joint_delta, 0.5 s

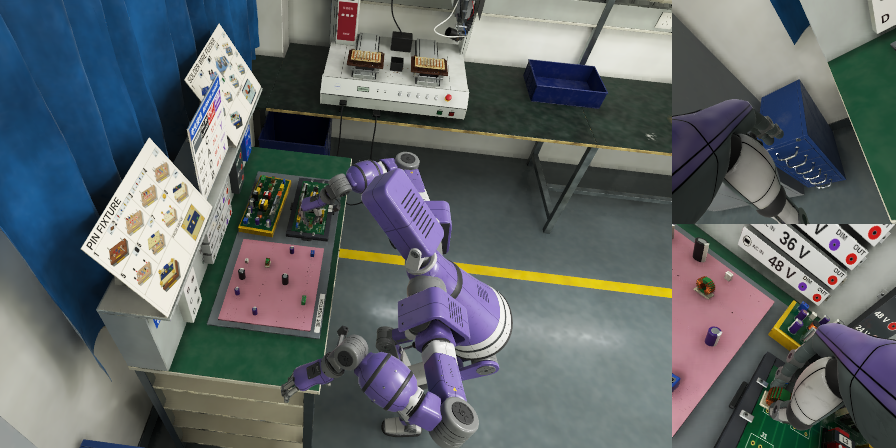R joints 116 87 -79 124 66 -65 45, 486 -338 84, 0 0 -100, 100 -4 0, 10, tips 15 33 124, 24 57 125, 6 58 125, -10 42 56. L joints 77 104 -22 129 -96 74 -131, 420 380 197, 0 0 -100, -97 -26 0, 96, tips 15 12 123, 21 -106 124, 4 -106 125, -13 -107 122. Torso joints 300. Base. Camera 373 950 1480, 1 -68 -73, -100 -7 6

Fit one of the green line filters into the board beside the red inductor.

R464542496409546585376490t501511497i499493498m499495498r500500500 L499500501500500501500500 B500500500
